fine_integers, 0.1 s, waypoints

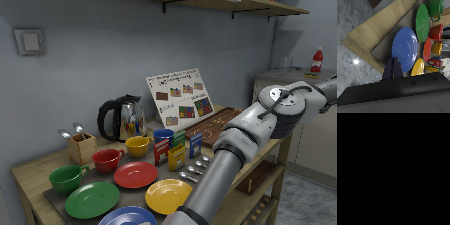R 354 664 29, 71 -6 -70, 70 -6 71, 4. Base. Camera 30 752 461, 83 -44 -34, -47 -88 -1
35413,66369,2944,18172,16697,7049,436,0,0,0

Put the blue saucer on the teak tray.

35365,66404,2766,18197,16842,6919,0,0,0,0
